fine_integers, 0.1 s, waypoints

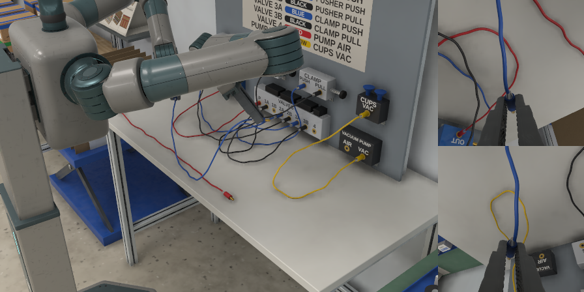R 537 -229 241, 46 -35 -82, 59 80 -1, 14. L 487 228 146, 30 48 -82, -84 54 0, 14. Base. Camera -260 -1380 979, 43 75 -51, 86 -51 -3
53741,-22884,24062,7937,24212,-2613,1360,48686,22813,14571,-12408,22645,3933,1366,0,0,0

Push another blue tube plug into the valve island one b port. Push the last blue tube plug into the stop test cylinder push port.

54868,-18253,25494,6235,24605,-1999,29,50685,22770,15974,-11180,23076,3541,32,19,-63,-3
